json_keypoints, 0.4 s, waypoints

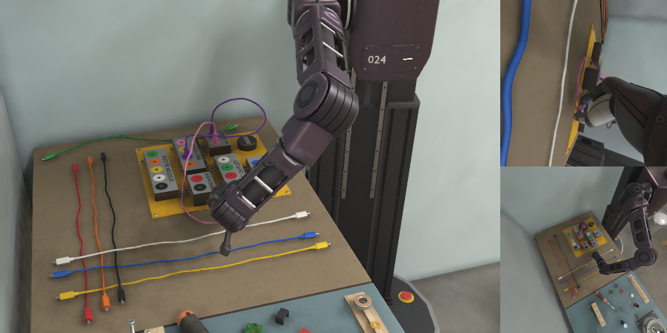R 220 -322 22, -61 50 -62, -64 -76 2, 1, tips 13 30 104, 13 50 106, 6 38 53, -8 35 47, -18 35 43. Base. Camera 1294 -310 829, -84 1 -55, 2 100 -1
{"arm": {"points": [293.8, -381.7, 95.8, 227.1, -314.1, 21.6, 213.4, -330.4, 22.1], "thumb": [12.6, 30.2, 104.4], "index": [13.1, 50.2, 105.5], "middle": [5.7, 37.9, 52.7], "ring": [-8.4, 35.2, 46.8], "little": [-18.2, 35.1, 42.5]}, "base": [0.0, 0.0, 0.000]}

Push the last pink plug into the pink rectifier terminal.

{"arm": {"points": [250.9, -393.6, 156.7, 205.5, -327.1, 67.1, 190.1, -339.9, 67.7], "thumb": [13.2, 40.9, 100.9], "index": [15.3, 38.0, 101.4], "middle": [5.7, 37.7, 53.0], "ring": [-8.6, 35.7, 47.2], "little": [-17.6, 34.3, 43.0]}, "base": [0.2, 0.0, 0.000]}
